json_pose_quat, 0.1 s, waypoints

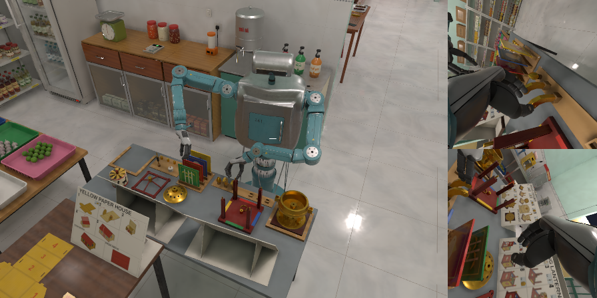R 432 -394 247, 38 -13 -92, 68 71 18, 28, tips 15 25 124, 20 68 125, 4 68 125. L 381 -122 116, 43 -8 -90, 18 98 0, 28, tips 15 -25 124, 22 -68 125, 4 -68 125. Base. Camera 1635 196 1404, -73 -22 -64, -28 96 -1
{"right": {"position": [0.432, -0.394, 0.247], "rotation": [0.204, 0.378, 0.903, 0.015], "gripper": 0.028, "thumb": [0.015, 0.025, 0.124], "index": [0.020, 0.068, 0.125], "middle": [0.004, 0.068, 0.125]}, "left": {"position": [0.381, -0.122, 0.116], "rotation": [0.225, 0.087, 0.970, -0.021], "gripper": 0.028, "thumb": [0.015, -0.025, 0.124], "index": [0.022, -0.068, 0.125], "middle": [0.004, -0.068, 0.125]}, "base": [0.000, 0.000, 0.000]}

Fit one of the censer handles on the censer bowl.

{"right": {"position": [0.432, -0.394, 0.248], "rotation": [0.204, 0.377, 0.904, 0.015], "thumb": [0.015, 0.024, 0.125], "index": [0.020, 0.067, 0.125]}, "left": {"position": [0.382, -0.121, 0.106], "rotation": [0.223, 0.087, 0.971, -0.024], "index": [0.022, -0.069, 0.125]}, "base": [0.000, -0.001, 0.000]}
